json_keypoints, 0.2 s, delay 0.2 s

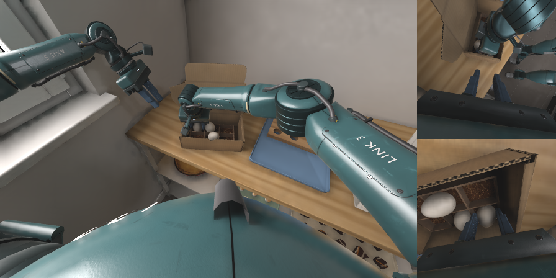R 567 104 885, 35 0 -94, -2 100 0, 40. L 524 231 1038, 2 -47 -88, -100 -4 0, 30. Base. Head 6 50. Camera 106 8 1356, 64 7 -77, 10 -99 0
{"right": {"points": [525.2, 103.7, 998.1, 567.0, 73.8, 885.6, 566.1, 134.1, 885.4]}, "left": {"points": [521.0, 286.5, 1144.4, 498.6, 229.7, 1038.1, 548.4, 231.5, 1038.3]}, "base": [0.0, 0.0, 0.000], "head": [0.103, 0.874]}

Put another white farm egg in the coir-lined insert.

{"right": {"points": [525.1, 102.6, 996.6, 567.4, 68.0, 884.1, 566.3, 138.2, 884.0]}, "left": {"points": [520.8, 286.5, 1144.6, 498.4, 229.7, 1038.3, 548.2, 231.5, 1038.5]}, "base": [-0.3, 0.0, 0.000]}
